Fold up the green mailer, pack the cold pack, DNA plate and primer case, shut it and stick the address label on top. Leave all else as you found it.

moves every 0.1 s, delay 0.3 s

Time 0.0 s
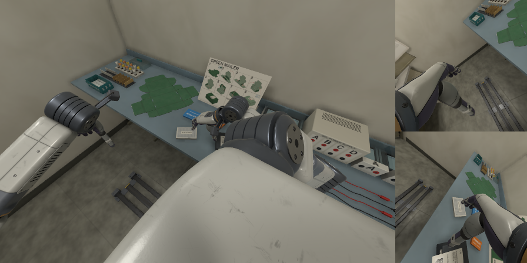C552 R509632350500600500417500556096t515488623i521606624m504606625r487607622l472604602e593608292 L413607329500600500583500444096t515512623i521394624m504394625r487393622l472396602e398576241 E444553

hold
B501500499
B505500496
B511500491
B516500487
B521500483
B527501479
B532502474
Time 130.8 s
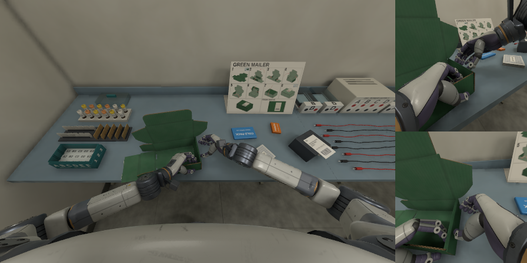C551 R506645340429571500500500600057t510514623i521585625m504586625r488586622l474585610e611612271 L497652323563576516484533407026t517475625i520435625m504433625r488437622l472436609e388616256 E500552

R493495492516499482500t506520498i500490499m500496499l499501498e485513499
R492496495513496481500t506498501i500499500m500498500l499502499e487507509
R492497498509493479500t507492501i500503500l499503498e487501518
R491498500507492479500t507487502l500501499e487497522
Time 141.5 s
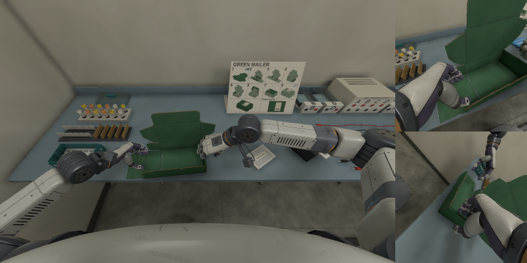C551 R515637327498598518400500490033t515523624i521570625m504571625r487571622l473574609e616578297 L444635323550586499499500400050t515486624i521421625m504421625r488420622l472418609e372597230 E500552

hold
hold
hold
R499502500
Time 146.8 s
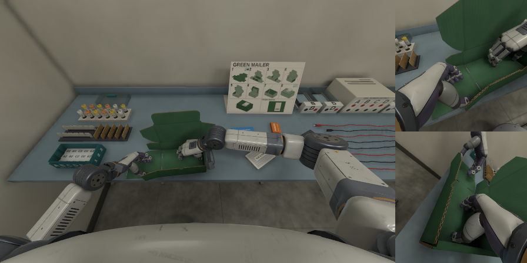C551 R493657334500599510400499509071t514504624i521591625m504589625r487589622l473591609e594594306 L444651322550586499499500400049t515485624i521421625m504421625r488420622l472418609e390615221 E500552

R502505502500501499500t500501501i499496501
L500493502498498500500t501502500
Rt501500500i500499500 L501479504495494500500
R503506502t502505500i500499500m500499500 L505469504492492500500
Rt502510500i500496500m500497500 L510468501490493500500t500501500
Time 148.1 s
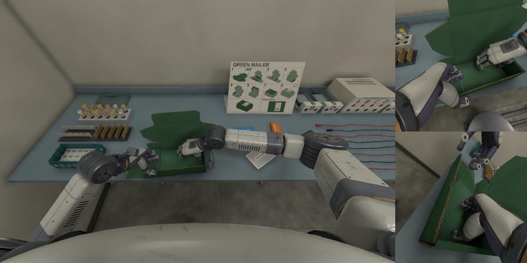C551 R493657335500599511400499510062t515510625i521587625m504586625r487589622l473591609e594593306 L457638317551585488510481402050t515486624i521421625m504421625r488420622l472418609e394621231 E500552

L500505512
Rt500496500 L498501513
R502504500 L499500512
L499501512
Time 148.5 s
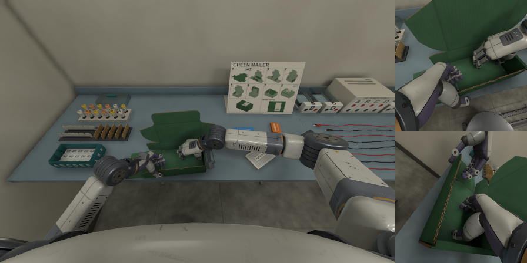C551 R493657335500599511400499510063t515510624i521587625m504588625r487589622l473591609e594593306 L462647318551585487510480403050t515486624i521421625m504421625r488420622l472418609e398624230 E500552

Rm500501500 L499501510
Rt501498500 L499501506t500497500
L495502499500503500500t501496500
Ri501501500 L486504492501508500500t501495500
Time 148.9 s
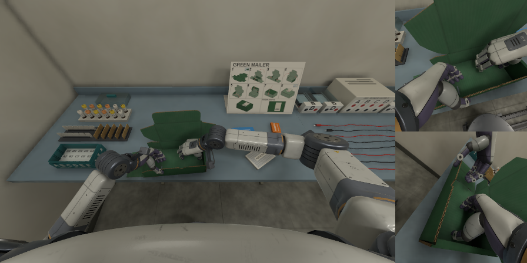C551 R493657335500599511400499510066t514507624i520588625m504588625r487589622l473591609e594593306 L461647322551585487510480403053t515489624i521421625m504421625r488420622l472418609e399625235 E500552

L477506489504509500500t500495500
L472507491508506500500t500499500e482481471
L470508495512502500500t500501500
R501504499 L470508496514500500500
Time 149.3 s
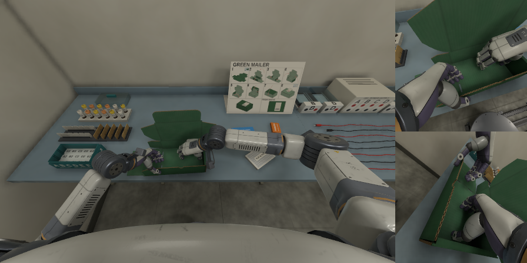C551 R493657335500599511401499510067t514507624i520588625m504589625r487589622l473591609e594593306 L459648321550585485504480402050t515486624i521421625m504421625r488420622l472418609e395623234 E500552

L477507497511500500500
L488504499
hold
L500500501500500500500
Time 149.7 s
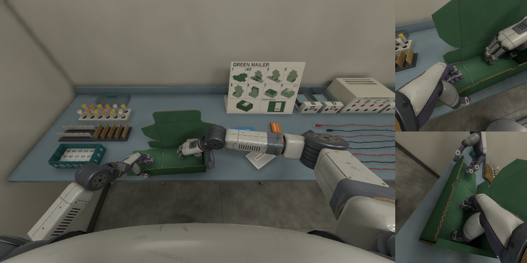C551 R493657335500599511401499510067t514506624i520588625m504589625r487589622l473591609e594593306 L445651319550587497499497400049t515485624i521421625m504421625r488420622l472418609e389615221 E500552

hold
R501504499
R500504495500496500500
R500505491500493500500
R500507492
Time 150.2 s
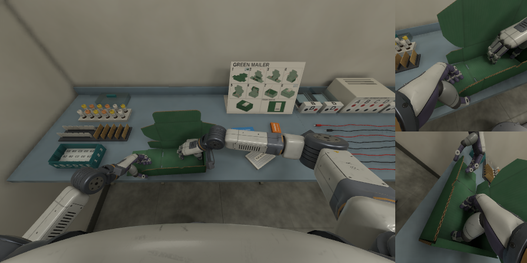C551 R493657335500599511400499510067t515506624i521588625m504589625r487589622l473591609e594593306 L444652319550587499499500400050t515485624i521421625m504421625r488420622l472418609e388613218 E500552

R501509496499498499500 L500501500500499500500
R501511498 L502501497500496500500
R501513498 L503501498500494500500
R502514498 L504500514500495500500
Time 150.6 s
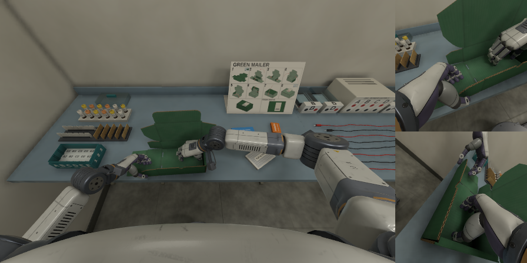C551 R493657333499599511400499504069t512505624i520589625m504589625r487589622l473591609e594593306 L444652319550587499499500400050t515485624i521421625m504421625r488420622l472418609e388613218 E500552

L505500532
L512501540
L521501536t500499500
L532500525
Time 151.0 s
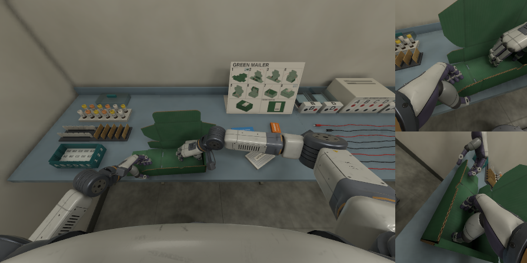C551 R492658334499599511400499504069t512504624i520588625m504589625r487589622l473591609e594593307 L445652319550587502505500400050t515485624i521421625m504421625r488420622l472418609e392616218 E500552

L533500514
L505501505500500498500t502497500
L472502502500500495500
L451502502501500490500t502498500
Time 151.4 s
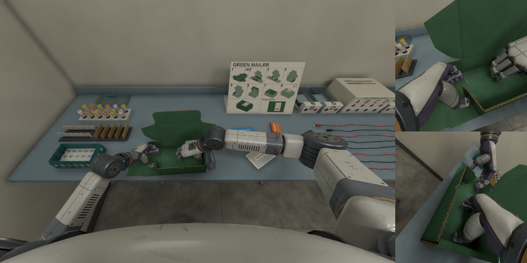C551 R492658333499599511400499504070t512503624i519587625m504589625r487589622l473591609e594593307 L453652334550587503505500400052t514488624i521421625m504421625r488420622l472418609e398625233 E500552

L449501506501500486500t501500500e468474490
L453500515501500485500t500501500e476481501
L461499524501500485500e487491513
L474499536501500488500
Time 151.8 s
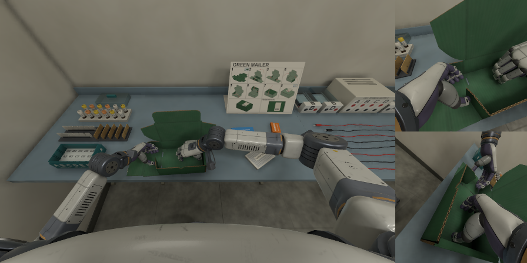C551 R492658333499599511400499504070t512504624i520587625m504589625r487589622l473591609e594593307 L447652335556583503505500400049t515485624i521421625m504421625r488420622l472418609e393621232 E500552

L489500541500499491500
L508500529
L521501512500500498500
L528501501500500500500
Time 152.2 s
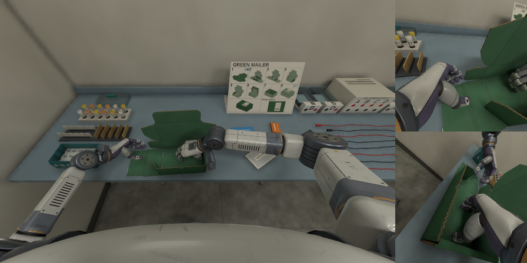C551 R492657334499599511400499504070t512504624i520587625m504589625r487589622l473591609e594593307 L432651344571570504505501400050t515486624i521421625m504421625r488420622l472418609e387616237 E500552

L527501497500500501500
L514501487500500505500
L500502476499500509500
L498502471499500514500
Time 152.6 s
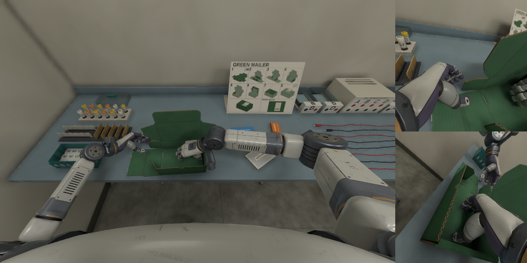C551 R492657333499599511400499504070t512504624i520587625m504589625r487589622l473591609e594593307 L438651351574567504505500400050t515486624i521421625m504421625r488420622l472418609e391620244 E500552

L504502473498500517500
L513502475498500516500
L520502477499500513500
L530502485499500508500
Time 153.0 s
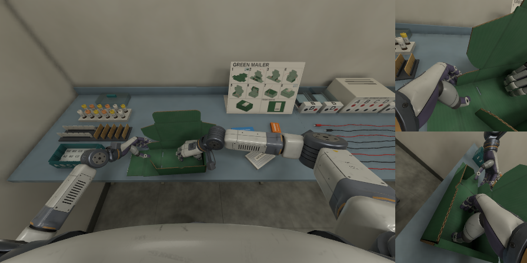C551 R492657333499599511400499504070t512504624i520587625m504589625r487589622l473591609e594593307 L441651342566575504505500400051t515486624i521420626m504420625r488420622l472418609e389618237 E500552

L536501494t500501500m500499500r500499500l500499500
L536501502
L532501505t500505500i501496500m500496500r500495500l500496500
L526501505t501506500i501495500m500496500r500496500
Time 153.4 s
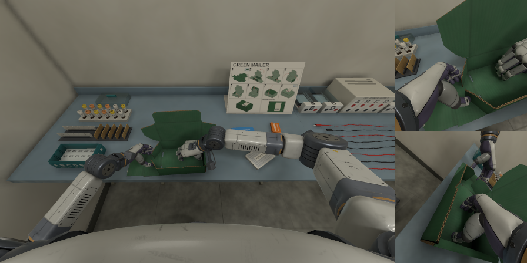C551 R492657334499599511400499504070t512504624i520587625m504589625r487589622l473591609e594593307 L448652333550586503506500400051t515486624i521420625m504420625r488420622l472418609e392620231 E500552

L521501504t502508500i501493500m500495500r500495500l500495500
L513501503t502509500i501491500m500495500r500495500l501497500
L508501502t502509499i500492499m500495500r500495500l500496499
Lt502511499i500489499m500493500r500494500l500495498
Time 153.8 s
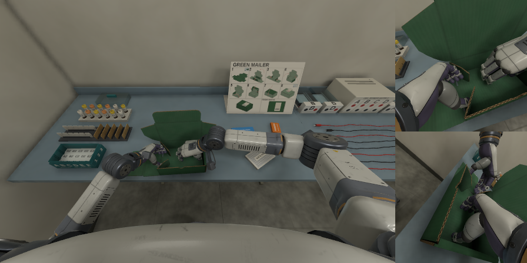C551 R492657333499599511400499504070t512503624i520587625m504589625r487589622l473591609e594593307 L461652333550587503506500400056t514489624i521418625m504417625r488416622l472415609e401627235 E500552

L502501502t502511499i500490499m500494500r500494500l500494498
Lt502512499i500489499m500491500r500493500l500494498
Li500492499m500492500l500496498
Lm500493500
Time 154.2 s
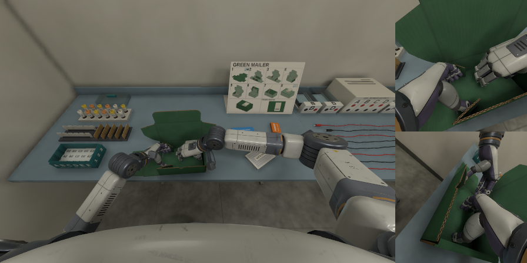C551 R492657333499599511400499503070t512504624i520587625m504589625r487589622l473591609e594593307 L465652333550587503506500400073t515498624i521409625m504411625r488410622l472410609e404628236 E500552

L500501502t500507499i500495500m501491499r500495500l500496498
Li500501501m501491499
Lt499506499i500503501
L500500501t499505499i500504501
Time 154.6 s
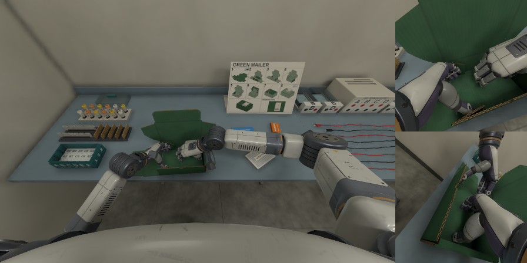C551 R492657333499599511400499504070t512504624i520587625m504589625r487589622l473591609e594593307 L466652333550587503506500400092t516507623i521398624m504403626r488404622l473405607e404629236 E500552

Lm500494499
Lt499505499
hold
Lt499505499
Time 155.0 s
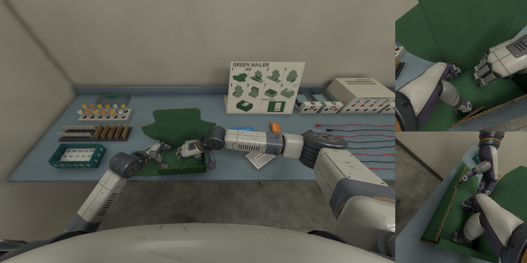C551 R492657333499599511400499504070t512504624i520587625m504589625r487589622l473591609e594593307 L466652333550587503506500400094t516508624i521399625m504400626r487399622l473402606e405629236 E500552

Lt499499500i500502500m500498499
Lt499493502i500504501m500501500
L487501501t500491502m500502500r500499500l499497499
L465502500t500495501i500501501
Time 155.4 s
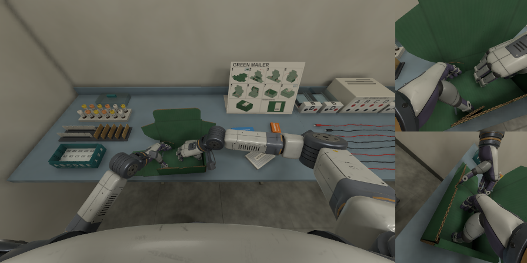C551 R492657333499599511400499504070t512504624i520587625m504589625r487589622l473591609e594593307 L466652333550587503506500400093t516507625i521399625m504399626r487399622l473402605e405629236 E500552

L448501497500502501500t500500499l500498499
L442499495501505502500t500505499i500497500m500498500r500499500
R503514498497500499500 L445496492501511506500t500509498i500495499m500496500r500498500l500499499
R503514499493500499500 L448492487502518511500t500509499i500495499m500495500r500497500l500498499e449446496
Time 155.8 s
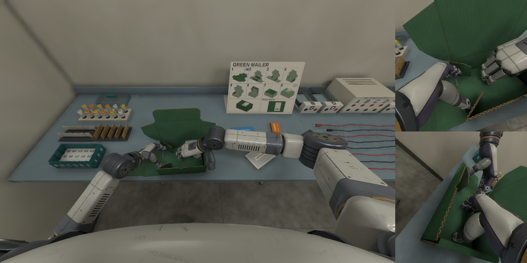C551 R492657333499599511400499503069t512504624i520588625m504589625r487589622l473591609e593593307 L457652333550587503505500400083t515499626i521402627m504401626r487399622l472399604e400626234 E500552

R503514500490500499500 L451489484503524514500t500507498i500495498m500495499r500496500l500497498e452439499
R503514500489500499500 L453487482504527515500i500497499m500497500e457434501
R503514499489499499500 L455488480505528517500t500503499i500496499m500498500r500498500e468439497
R503514499489499500500 L458491478506527518500e482455488
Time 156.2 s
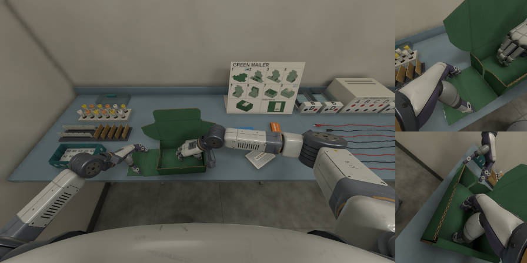C551 R492658333499600506400499504070t512504624i519587625m504589625r487589622l473591609e593593307 L434650328540592497486503401096t515508624i521398625m504397626r487396622l472399604e379608231 E500552

R503515498489500500500 L463497474510525519500t500501500m500499500e497477472
R503515498489500500500 L468504468514522520500e511498454
R504515498489500499500e493506500 L474518469515517519500e524517448
R504516498488500499500e492506500 L482534476512512515500e525522460
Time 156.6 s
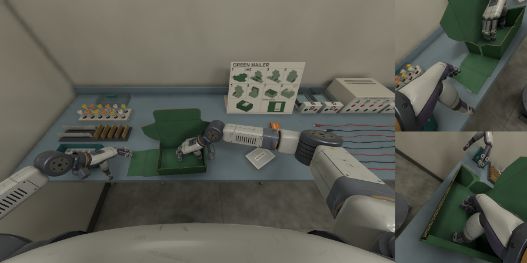C551 R492658334499600493400499503071t512503624i521588625m504589624r487589622l473591609e591592309 L415645319514599495449503414096t515512623i521395624m504394625r487393622l473399604e366584229 E500552

R504516497489500499500 L490535487507507509500
R503516496 L496520495503504504500
L499506500
hold
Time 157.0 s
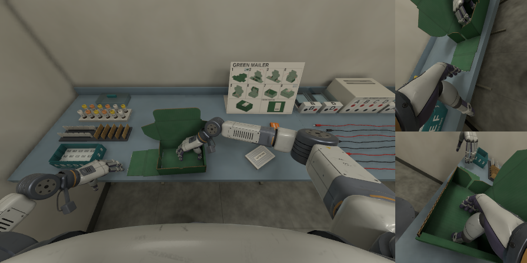C551 R492657335497598481400498504071t512503624i521589625m504589624r487590621l473591609e588593311 L404654309492599513431504428096t515512623i521394624m504394625r487393622l473399604e373587211 E500552

hold
L501506501499499500500
L502510500
L505509500
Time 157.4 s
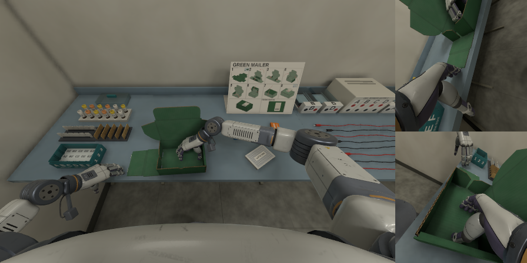C551 R492657335497598479400498504071t512503624i521589625m504588624r488590621l473591609e588593310 L404657308490598515429504430096t515512623i521394624m504394625r487393622l473399604e374589209 E500552

L509504502
L511503502
L511502502500500499500m501500500
L507502501501500496500
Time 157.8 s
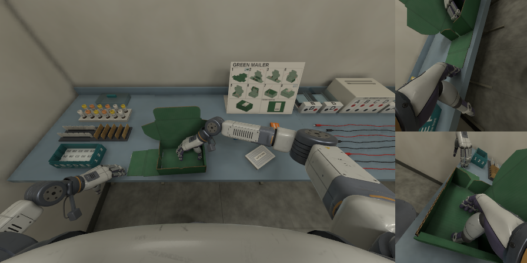C551 R492657335497598479400498504071t512503624i521589625m504588624r488590621l473591609e588593310 L405659307490598515430504429096t515512623i521394624m503394625r487393622l473399604e375590209 E500552

L504501500503501493500i503493498
L502500500505501489500i504490497
L503498500507502486500i504489496
L504498501508502485500i505487496
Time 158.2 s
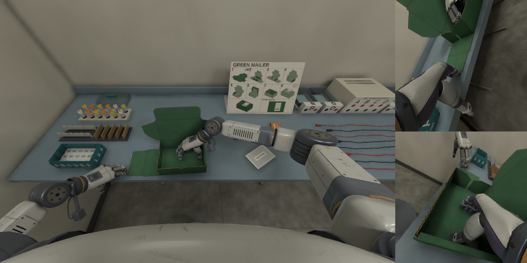C551 R492657335497598479400498504071t512502624i521589625m504588624r488589621l473591609e588593310 L408659308493598517431508428096t515512623i517401626m504394625r487393622l473399604e376591208 E500552

L505498501509502485500i505485495
L508497502509503484500i506484494
L511497503509503485500i507482494
L509499504507503488500i507487495
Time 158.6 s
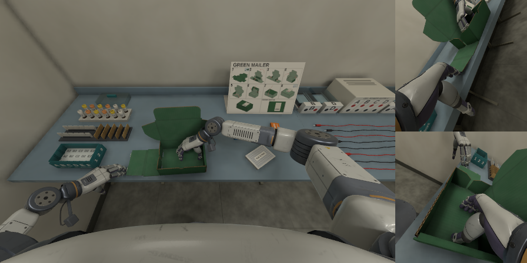C551 R492657335497598479400498504071t512502624i521589625m504588624r488589621l473591609e588593310 L409658308511596527433528431096t515512623i517402626m504394625r487393622l473399604e380593204 E500552

L503501503505502491500i506493497
L492504502505502492500i504497498
L484509502506502491500i502500500
L482515502506501491500i500502501
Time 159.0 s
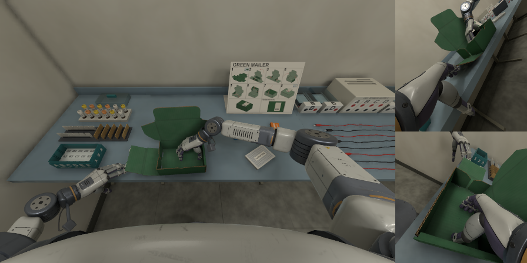C551 R492657335497598479400498504071t512503624i521589625m504588624r488590621l473591609e588593310 L412657308530588537439548437096t515512623i523387621m504394625r487393622l473399604e389604201 E500552

L486519502504501493500i499503501
L493520501502501496500i499505502e504510511
L498518501i497504502e502506507
L500512501i496504502
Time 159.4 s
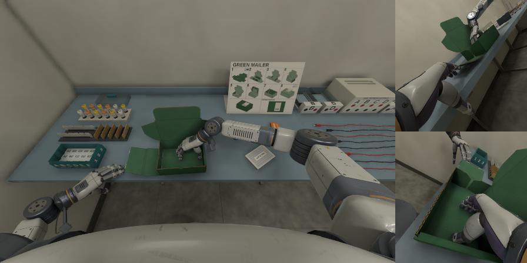C551 R492657335497598479400498504071t512502624i521589625m504588624r488589621l473591609e588593310 L407661309541580543444560443096t515512623i526387621m504394625r487393622l473399604e395611204 E500552

hold
hold
hold
hold
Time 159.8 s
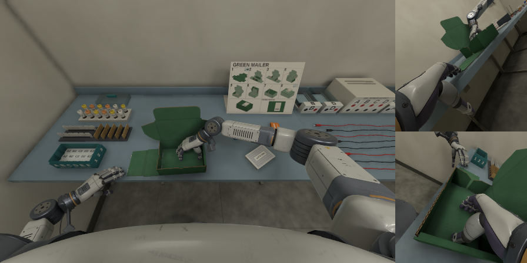C551 R492657335497598479400498504071t512503624i521589625m504588624r488590621l473591609e588593310 L406667309544578544445562444096t515512623i522393624m504394625r487393622l473399604e396615207 E500552

hold
L500502502
hold
hold
L499501501
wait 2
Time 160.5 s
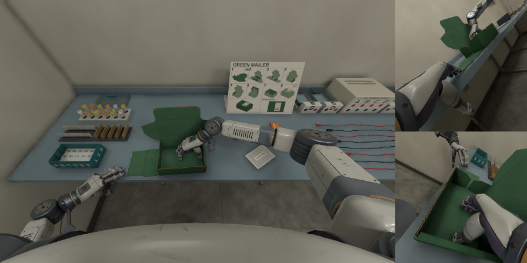C551 R492657335497598479400498504071t512502624i521589625m504588624r488589621l473591609e588593310 L406667309543579544445562444096t515512623i521394624m504394625r487393622l473399604e396615208 E500552

L500497500496499507500
L499493498492497515500
L499490498491497518500
L499490498491497518500
L499490498490497518500e469460494
L500492498491497517500e467458501
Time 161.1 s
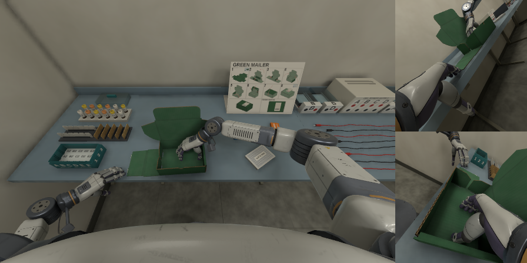C551 R492657335497598479400498504071t512502624i521589625m504588624r488589621l473591609e588593310 L405665308531587539439550439096t515512623i521394624m504394625r487393622l473398604e394610204 E500552

L502497500494498513500
L503502501497498508500
L506503502
L508503502
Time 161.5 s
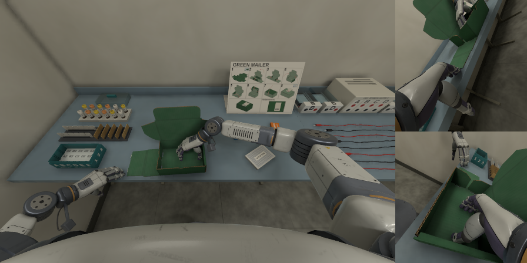C551 R492657335497598479400498504071t512502624i521589625m504588624r488589621l473591609e588593310 L404662306507596528432525431096t515512623i521394624m504394625r487393622l473398604e382595202 E500552

L509503502
L509503501i501499500
L507502501500501497500i503497499
L505502501501502495500i503494498
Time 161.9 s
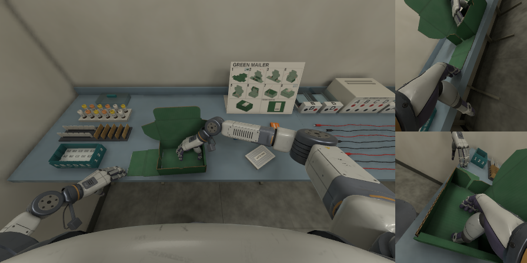C551 R492657335497598479400498504071t512502624i521589625m504588624r488589621l473591609e588593310 L407662307502596528432522430096t515512623i519396625m504394625r487393622l473398604e378591204 E500552

L503501501503502492500i506492498
L503499500505502490500i505490497
L504498501507503488500i506488496
L506499502508503487500i506487496
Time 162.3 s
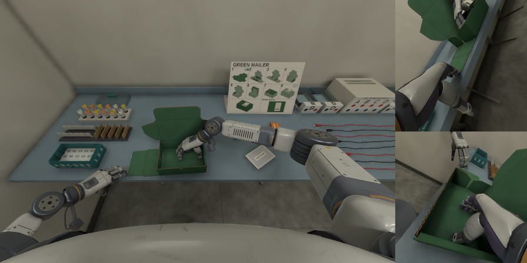C551 R492657335497598479400498504071t512502624i521589625m504588624r488589621l473591609e588593310 L408662307506595530433526431096t515512623i517401626m504394625r487393622l473398604e380592203 E500552

L508499503508504486500i507486495
L510498504507504486500i508484494e517521503
L512498504506505488500i510483494e512516506
L511499505505504490500i506490496e509513506
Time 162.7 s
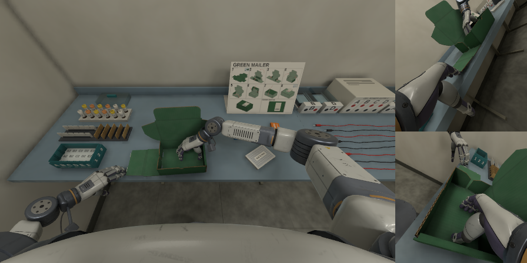C551 R492657335497598479400498504071t512502624i521589625m504588624r488589621l473591609e588593310 L409661307520591538437541434096t515512623i517402626m504394625r487393622l473398604e389601199 E500552

L504499504i499502501
L501500502501501498500i496507503
hold
hold
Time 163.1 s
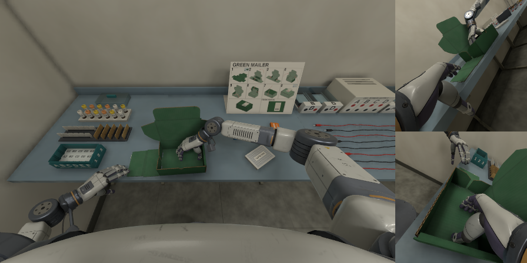C551 R492657334497598479400498504071t512502624i521589625m504588624r488589621l473591609e588593310 L413659308538581545443558442096t515512623i525387621m504394625r487393622l473398603e395609200 E500552

hold
R503511498497499500500 L491503501501500499500
R503507501497498501500 L483506501501500498500
R503504501497499504500 L481510502501500498500
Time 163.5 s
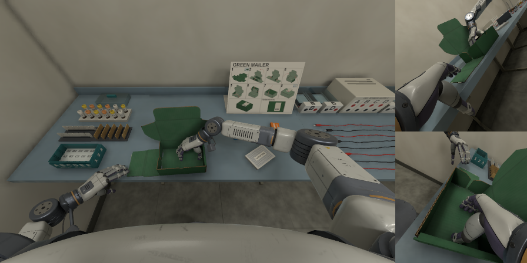C551 R492657335497598479400498504071t512502624i521589625m504588624r488589621l473591609e588593310 L413659308538581545443559442096t515512623i522394624m504394625r487393622l473398603e395609201 E500552

R503502500498500506500 L485513502501500498500
R504501499498500507500t501501500 L490517500
R503501499499500508500t501501500 L495518500
R503501499499500508500 L498512500
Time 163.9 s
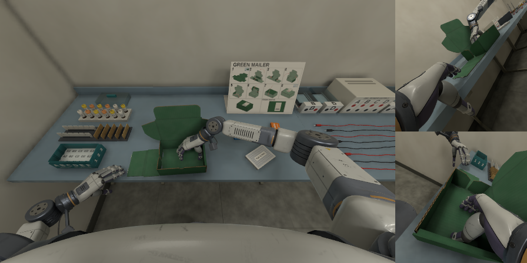C551 R493657334494597477400494502071t514503624i521589625m504589625r487590622l473591609e589594309 L408662308540579546445561443096t515512623i522394624m504394625r487393622l473398603e396611202 E500552

R503502500499500507500t502502500
R502503500499501505500t502503501 L500501500
R502504499
R502505499499500502500
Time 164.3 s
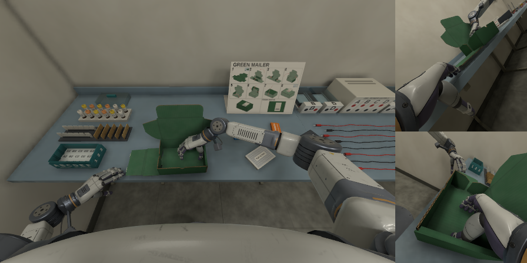C551 R493655334486596477401486502071t514503624i521589625m504589625r487590622l473591609e591596306 L406667308541579546445562444096t515512623i522394624m504394625r487393622l473398603e397614205 E500552

R501505499t502503500
Rt502503500
Rt502504500
hold
